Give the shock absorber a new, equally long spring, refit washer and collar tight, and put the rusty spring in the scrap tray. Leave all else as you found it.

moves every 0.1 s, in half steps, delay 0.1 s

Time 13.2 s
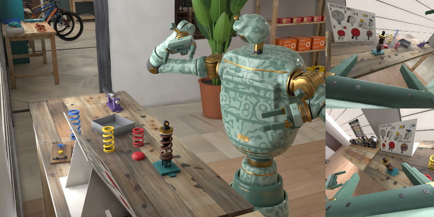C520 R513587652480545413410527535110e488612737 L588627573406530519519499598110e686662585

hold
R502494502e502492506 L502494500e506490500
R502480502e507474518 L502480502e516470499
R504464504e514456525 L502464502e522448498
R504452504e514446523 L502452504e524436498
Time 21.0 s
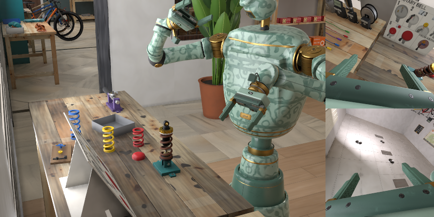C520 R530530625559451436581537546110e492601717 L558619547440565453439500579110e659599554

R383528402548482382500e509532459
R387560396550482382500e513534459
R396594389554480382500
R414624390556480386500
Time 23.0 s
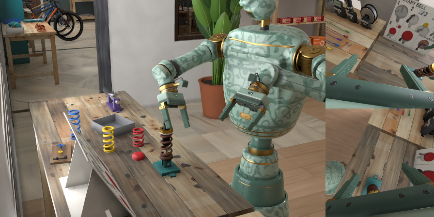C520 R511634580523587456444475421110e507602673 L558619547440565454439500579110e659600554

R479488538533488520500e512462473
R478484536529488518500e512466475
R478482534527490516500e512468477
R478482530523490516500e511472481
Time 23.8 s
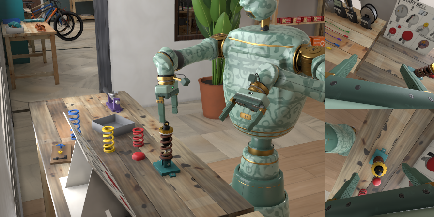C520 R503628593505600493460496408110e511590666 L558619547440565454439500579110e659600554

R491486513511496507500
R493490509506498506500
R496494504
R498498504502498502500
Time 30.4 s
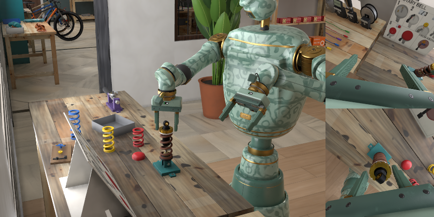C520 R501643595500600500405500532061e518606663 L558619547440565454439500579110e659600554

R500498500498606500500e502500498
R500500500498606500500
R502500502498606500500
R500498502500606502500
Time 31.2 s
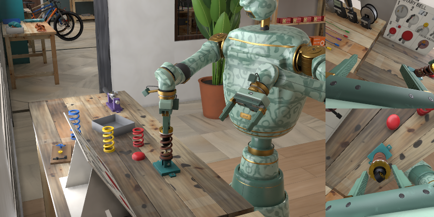C520 R501643594500600500522500598061e518605663 L558619547440565454439500579110e659600554

R500498502498606500500
R502500502498604502500
R502500500498604500500
R502498500498606500500
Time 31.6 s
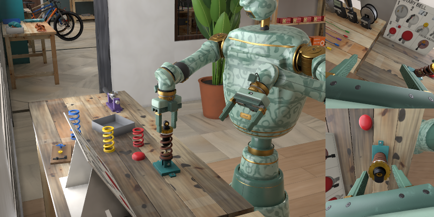C520 R501643595499600500589501546061e516603664 L558619547440565454439500579110e659600554

R500498502498608500500
R500500502498606500500
R500500502498606500500
R500498502498604500500
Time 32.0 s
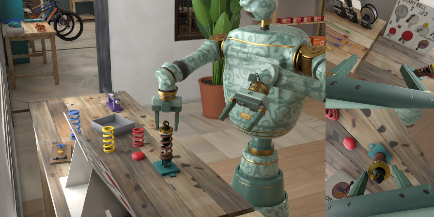C520 R501643594500600500595500469061e515602664 L558619547440565454439500579110e659600554

R500498502498604500500
R502500500498606500500
R502500500498606500500
R500498500498606500500
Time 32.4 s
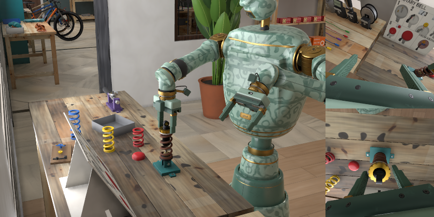C520 R501644594500600500546500411061e514600665 L558619547440565454439500579110e659600554

R500498502498602500500
R500500502498590500500
R500500502498568500500
R500498502500540500500
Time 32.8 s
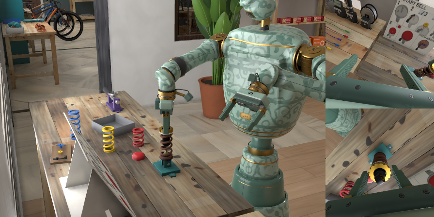C520 R501644594500600500478500402061e513598665 L558619547440565454439500579110e659599554

hold
hold
R500500500498498500485
hold
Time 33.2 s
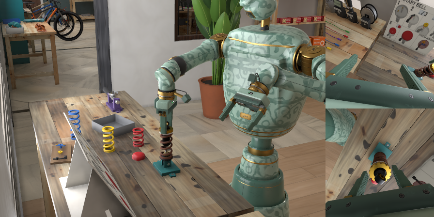C520 R501643594500600500467500406060e513598665 L558619547440565454439500579110e659599554

R500500502500500500500
hold
hold
R500498502500500500490
hold
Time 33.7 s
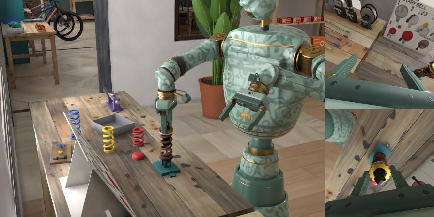C520 R501643594500600500467500405053e513598665 L558619547440565454439500579110e659600554

hold
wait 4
R500498504500474500500
R500498504502444500500
R500498502502418500500
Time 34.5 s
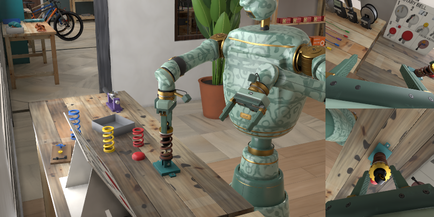C520 R501643594500600499479499402052e513599665 L558619547440565454439500579110e659599554

R500498502502402500500
R500498502504396500500
R500498502504394500500
R500498500504394502500
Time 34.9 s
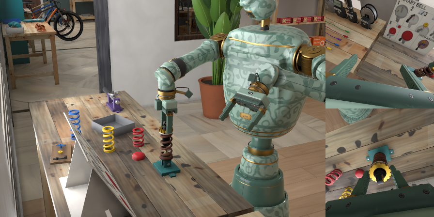C520 R501643595501600499548499412052e514601665 L558619547440565454439500579110e659599554

R500498500504394502500
R500498500504394502500
R502496500502394502500
R502496500502392502500
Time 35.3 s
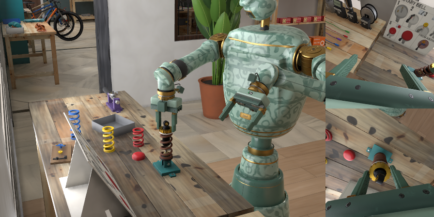C520 R501643595501600500596499472052e515602665 L558619547440565454439500579110e659599554

R502496498502392502500
R502496498500394502500
R504496498500394502500
R504496498500394500500
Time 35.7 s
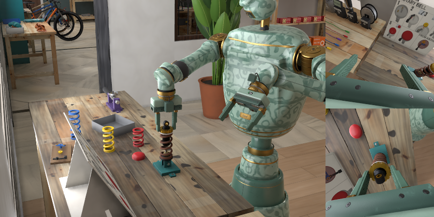C520 R501643595501600500588499548052e516603664 L558619547440565454439500579110e659599554

R504496498500394500500
R506496500502394500500
R506496500502394500500
R506496500502394498500
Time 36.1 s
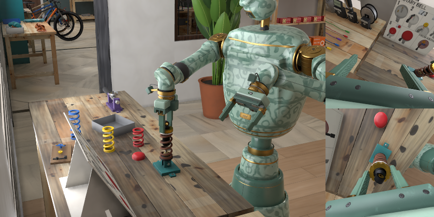C520 R500643595499600500529501596053e517605664 L558619547440565454439500579110e659599554

R506496500504394498500
R506496502504394500500
R506496502504392500500
R506496502504394500500
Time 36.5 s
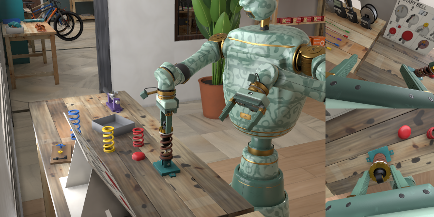C520 R501643594500600499453501588053e518606663 L558619547440565454439500579110e659599554

R504496502504394500500
R504496502504396500500
R504496502504398500500
R504496502502410502500
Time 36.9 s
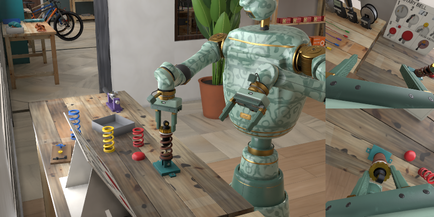C520 R501643594501600499404501529053e519606663 L558619547440565454439500579110e659599554

R504496504502430502510
R502496504502460502509
hold
hold
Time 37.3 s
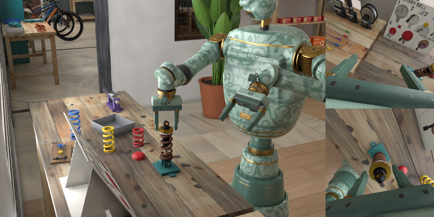C520 R501643595500600500401500487062e519606662 L558619547440565454439500579110e659599554

R500500500500506500500
R502500500500528500500
R502498500498554500500
R500498500498578500500
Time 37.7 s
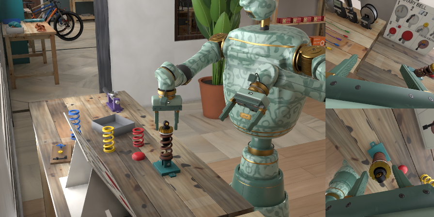C520 R501643595500600500400500501062e519606662 L558619547440565454439500579110e659600554

R500498502498596500500
R500500502498604500500
R500500500498606500500
R500498500498608500500e502500498
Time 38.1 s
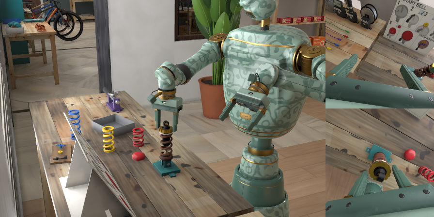C520 R501643595500600500424500565062e518605663 L558619547440565454439500579110e659600554

R500498502498606500500
R502500502498604500500
R500500502498604500500
R500500502500604500500
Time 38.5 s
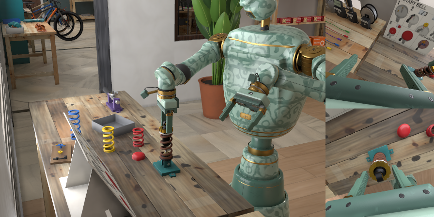C520 R501643595500600499493501600062e518605663 L558619547440565454439500579110e659600554

R502498500500606500500
R502498500498606500500
R500498502498606502500
R500500502498606500500
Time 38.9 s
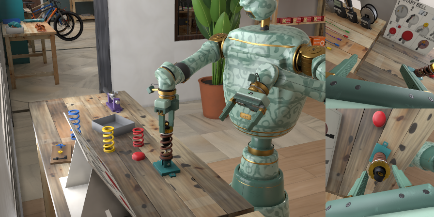C520 R501643595500600500565500576062e517604664 L558619547440565454439500579110e659600554

R502500500498608500500
R500500502498606500500
R500498502498606500500
R500498502498604500500
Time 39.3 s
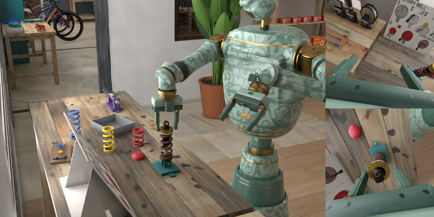C520 R501643595500600500600500508062e516602664 L558619547440565454439500579110e659600554

R500498502498606500500
R500500500498606500500
R502500500498604500500
R502500502498606500500
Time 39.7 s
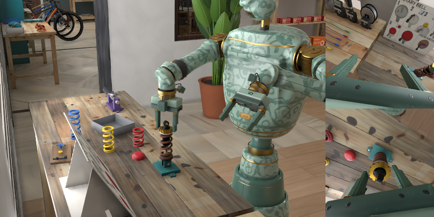C520 R501643595500600500577500436062e515601665 L558619547440565454439500579110e659600554

R500498502498608500500
R500498502498606500500
R500498502498602500500
R500500500498588500500
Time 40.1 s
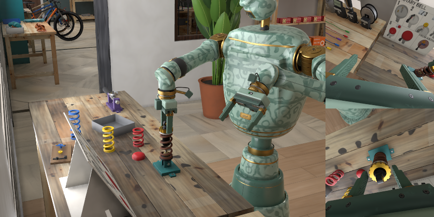C520 R501643595500600500509500400062e513599665 L558619547440565454439500579110e659600554

R502498500498568500500
R502498502500538500500
R500498502500514500500
hold
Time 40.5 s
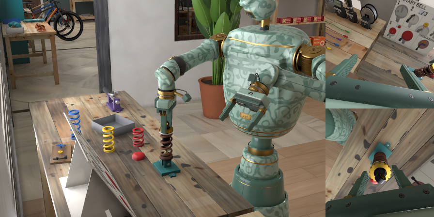C520 R501643595500600500467500406062e513598665 L558619547440565454439500579110e659600554

R500500500500498500484
hold
hold
hold
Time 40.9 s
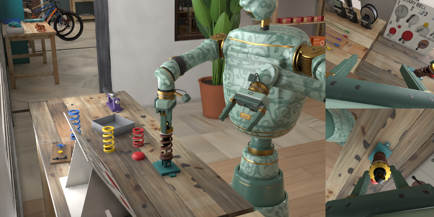C520 R501643594500600500468500405053e513598665 L558619547440565454439500579110e659600554

hold
hold
R502498502500474500490
R502498502500444500500
R502498502502420500500
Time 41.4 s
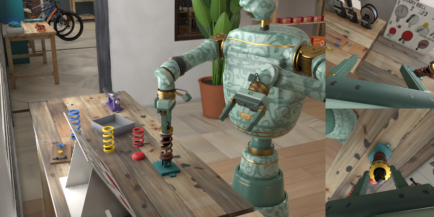C520 R501643594500600500486500401052e513598665 L558619547440565454439500579110e659600554

R502498502502402500500
R502498502502394500500
R502498502504394500500
R502498502504396500500
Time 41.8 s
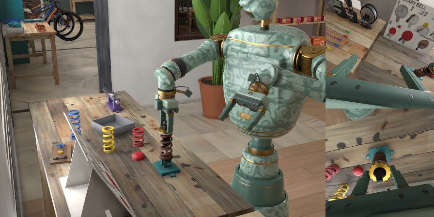C520 R501643595500600499557499418052e514600665 L558619547440565454439500579110e659600554

R502498502504394500500
R502498502504394500500
R502498502504394502500
R502498500504392502500
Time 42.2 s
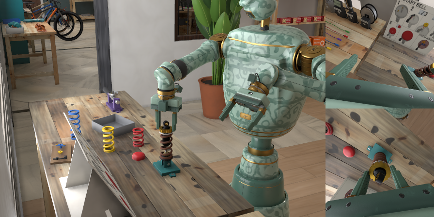C520 R501643595501600499598499481052e515602665 L558619547440565454439500579110e659600554

R502498500502392502500
R502498500502396502500
R502498500502396502500
R504496500502394500500
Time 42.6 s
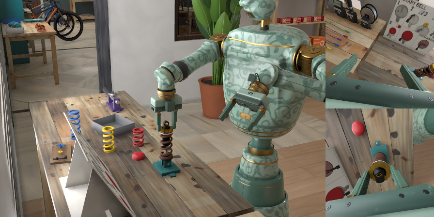C520 R501643595500600500583500556052e516603664 L558619547440565454439500579110e659600554

R504496500502392500500
R504496500502394500500
R504496500502394500500
R504496500502394498500
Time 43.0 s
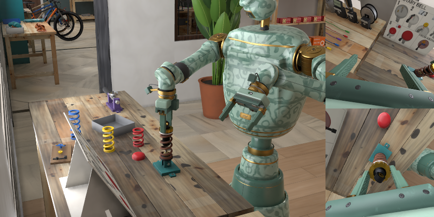C520 R501643595499600499519501598052e517604664 L558619547440565454439500579110e659600554

R504496502504394498500
R504496502504394500500
R504496502504394500500
R504496502504394500500
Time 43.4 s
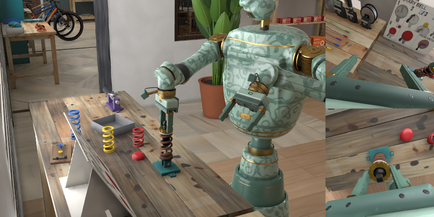C520 R501643595500600499444501583052e518606663 L558619547440565454439500579110e659600554

R504496502504394500500
R504496502504394502500
R504496502504396502500
R502496502504410502500
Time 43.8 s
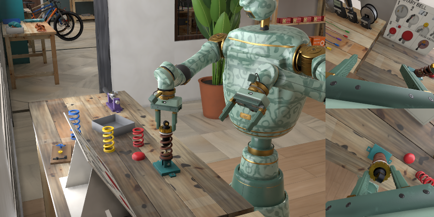C520 R501643595501600499402501521052e519606663 L558619547440565454439500579110e659600554

R502496502502430502510
R502496502502460502509
R502496502500486502500
hold
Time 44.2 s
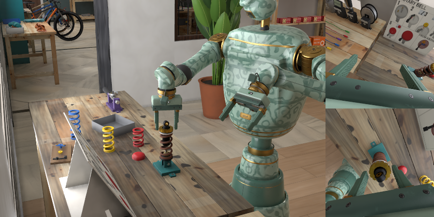C520 R501642595500600500401500487061e519606662 L558619547440565454439500579110e659600554

R500500500500504500500
R500500500500528500500
R500498500500554500500
R500498502500580500500
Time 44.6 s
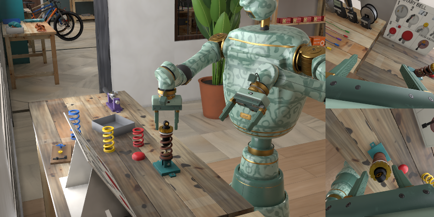C520 R501643595500600500400500507061e519606662 L558619547440565454439500579110e659600554

R502500502498598500500
R500500502498604502500
R500500502498606502500e500502500
R500498500498606500500
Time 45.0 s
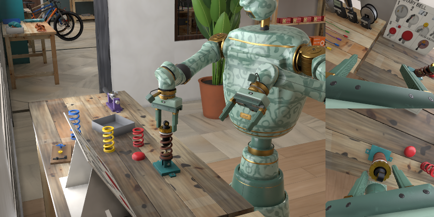C520 R501643595500600500431500573061e518605663 L558619547440565454439500579110e659600554

R502500500498604500500
R500498502498606500500
R500500502498608500500
R500498502498608500500
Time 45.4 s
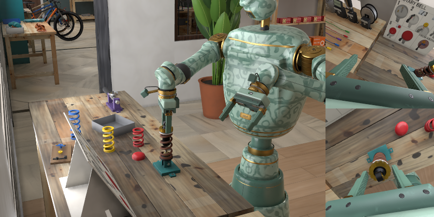C520 R501643595500600500503500600061e518605663 L558619547440565454439500579110e659600554

R502498502498604500500
R502498500498604500500
R500498500498606500500
R500500502498606500500
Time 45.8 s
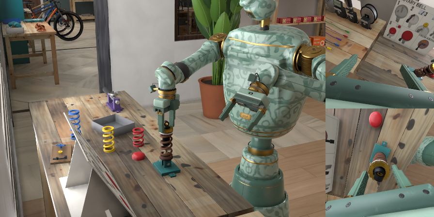C520 R501642595500600500572500569061e517603664 L558619547440565454439500579110e659600554

R500500502498606500500
R500500502500606500500
R500498500498606500500
R502498500498606500500
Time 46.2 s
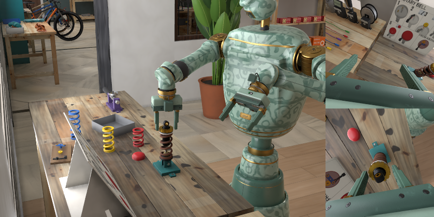C520 R501643595500600500600500508061e516602664 L558619547440565454439500579110e659600554

R500498502498606500500
R500500502498604500500
R502500502498606500500
R502498502498606500500
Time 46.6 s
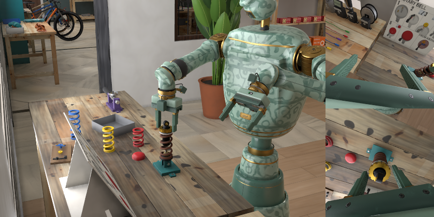C520 R501643595500600500570500429061e514600665 L558619547440565454439500579110e659600554

R500498500498606500500
R500500502498606500500
R500500502498604500500
R500498502498590500500
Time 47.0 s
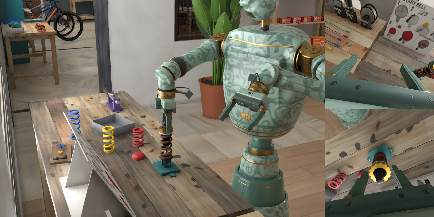C520 R501643595500600500499500400061e513598665 L558619547440565454439500579110e659600554

R500498500498568500500
R502500500500538500500
hold
hold
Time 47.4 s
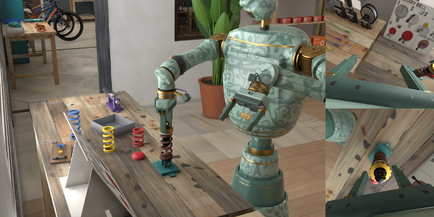C520 R501643595500600500467500406061e513597665 L558619547440565454439500579110e659600554

R500498502500500500484
hold
hold
hold
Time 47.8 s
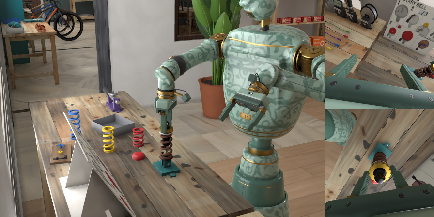C520 R501643594500600500467500406052e513597665 L558619547440565454439500579110e659600554

hold
hold
R500498502500472500490
R500498502500444500500
R500498502500418500500
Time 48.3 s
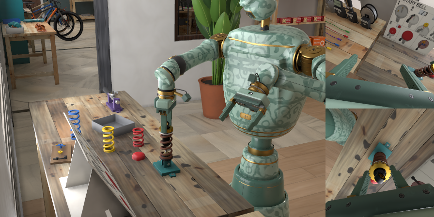C520 R501643594500600500480500402052e513598665 L558619547440565454439500579110e659600554

R500498502502402500500e508516497
R500498502502396500500
R500498502502396500500
R502498502504396500500
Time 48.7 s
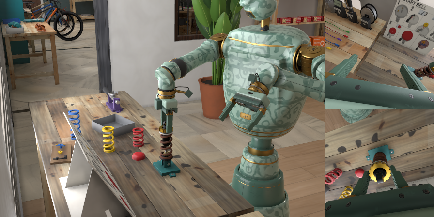C520 R501643595500600499549499413052e514601665 L558619547440565454439500579110e659600554

R502498500504394500500
R502496500504394502500
R502496500502392502500
R502496500502394502500
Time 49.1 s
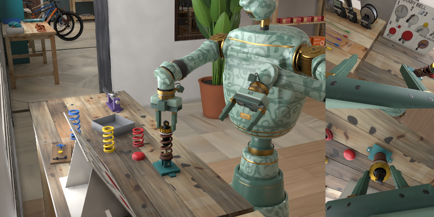C520 R501643595501600499596499472052e515602665 L558619547440565454439500579110e659600554

R502496500502394502500
R502496500502394502500
R504496500502394502500
R504496500502396502500
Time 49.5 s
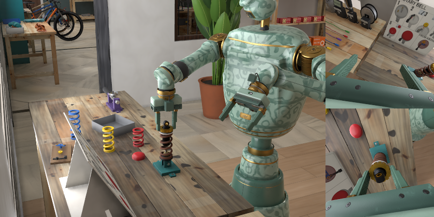C520 R501643595500600500587500548052e516603664 L558619547440565454439500579110e659600554

R504496500502394500500
R504496500502394498500
R504496500502396498500
R504496500502394498500
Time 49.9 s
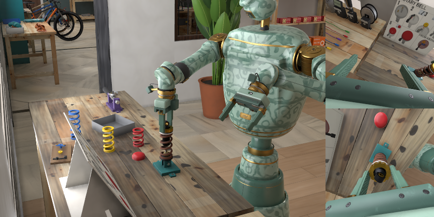C520 R501643595500600500529501596052e517605663 L558619547440565454439500579110e659600554

R504496500504394500500
R504496502504396500500
R504496502504394500500
R504496502504394500500
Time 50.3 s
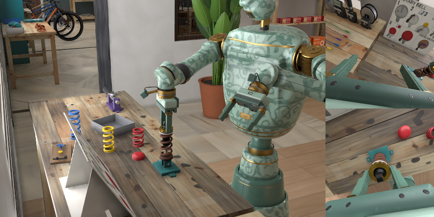C520 R501643595500600499453501588052e518606663 L558619547440565454439500579110e659600554

R504496502504392502500
R504496502504394502500
R504496502504396502500
R504496502504410502500
